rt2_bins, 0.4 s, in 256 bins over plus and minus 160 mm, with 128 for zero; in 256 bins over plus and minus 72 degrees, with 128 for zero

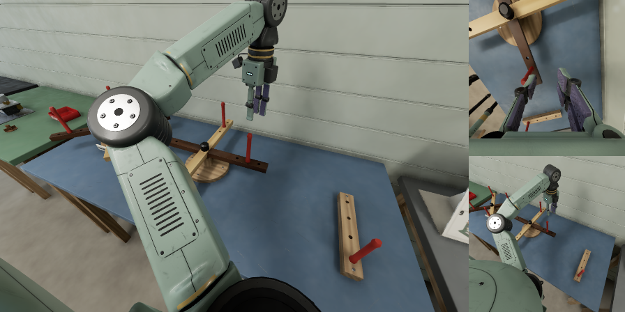R 704 162 252, 1 1 -100, 96 -30 1, 38. Base. Head 23 42. Camera 233 33 503, 68 29 -67, 39 -92 0

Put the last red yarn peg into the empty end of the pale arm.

0 88 66 124 128 128 115 174 128 128 128 128 128
